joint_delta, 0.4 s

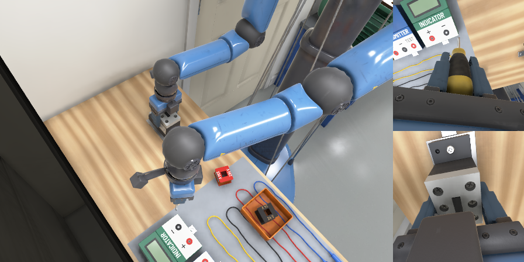R joints 18 -5 101 0 -96 -93, 392 -320 64, 0 0 -100, 96 -27 0, 62. L joints -29 53 41 0 -94 162, 631 -92 227, 0 0 -100, -73 -68 0, 30. Torso joints 840. Base. Camera 849 37 911, -48 -24 -85, -57 81 9

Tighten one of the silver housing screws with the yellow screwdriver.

R499499499500502501516 L500499502500498500471 B500500500
